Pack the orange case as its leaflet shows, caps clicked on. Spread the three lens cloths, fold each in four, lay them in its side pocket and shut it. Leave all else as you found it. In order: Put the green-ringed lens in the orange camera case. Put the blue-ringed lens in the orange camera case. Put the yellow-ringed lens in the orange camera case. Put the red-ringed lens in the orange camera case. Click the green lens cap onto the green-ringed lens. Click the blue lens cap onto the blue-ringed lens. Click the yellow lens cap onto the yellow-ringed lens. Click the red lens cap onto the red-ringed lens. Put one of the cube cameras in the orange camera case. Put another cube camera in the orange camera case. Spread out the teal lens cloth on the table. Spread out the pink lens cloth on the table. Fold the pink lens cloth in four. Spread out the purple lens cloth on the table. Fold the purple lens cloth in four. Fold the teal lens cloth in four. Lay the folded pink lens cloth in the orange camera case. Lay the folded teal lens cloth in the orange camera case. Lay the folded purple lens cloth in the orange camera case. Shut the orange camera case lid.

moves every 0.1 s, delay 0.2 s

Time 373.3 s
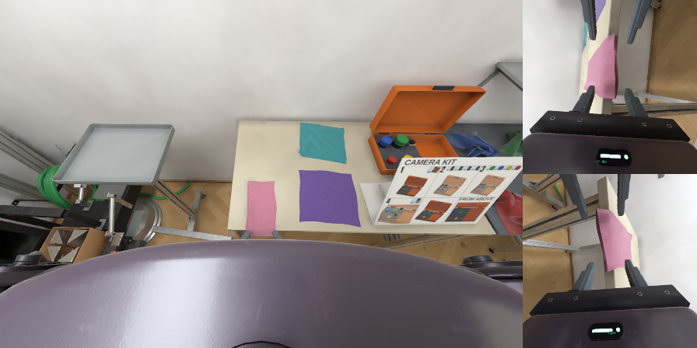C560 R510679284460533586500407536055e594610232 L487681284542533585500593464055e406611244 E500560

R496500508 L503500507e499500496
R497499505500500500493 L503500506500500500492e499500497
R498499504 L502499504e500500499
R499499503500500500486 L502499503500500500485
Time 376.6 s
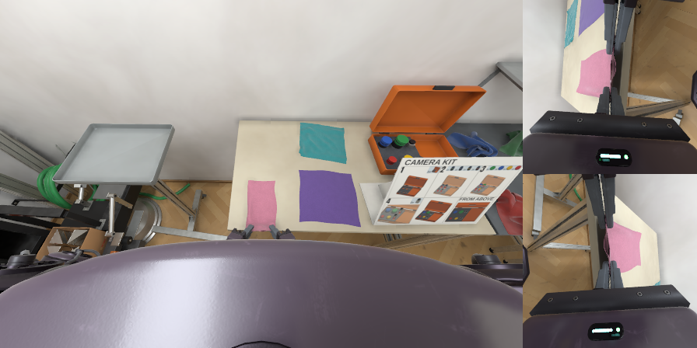C560 R508674290461558572501422563002e604603238 L489674291542557571499578437002e393602249 E500560

R499491505488499500500 L501491504487501500500
R499491506487499500500 L501491506488501500500
R500491507487500500500 L500491508488500500500
R500490508488500501500 L500491508487500500500
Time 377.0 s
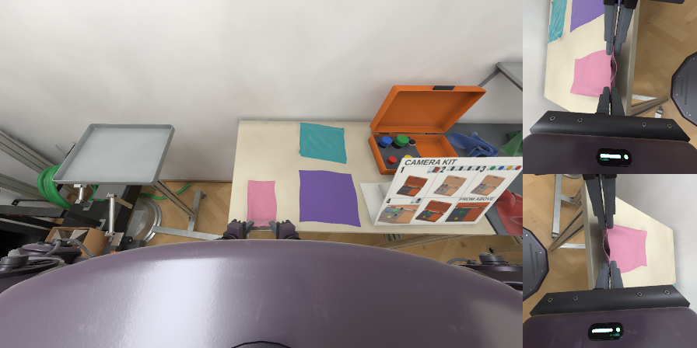C560 R508670293460570559500436577002e609598243 L490670294542570558498565424002e388596253 E500560

R500490508488500501500 L501490508487500500500
R500491508487500500500 L501490508488501501500
R499490508487500500500 L500490508488501501500e497489516
R500490508487499500500e499496517 L500490508487500500500
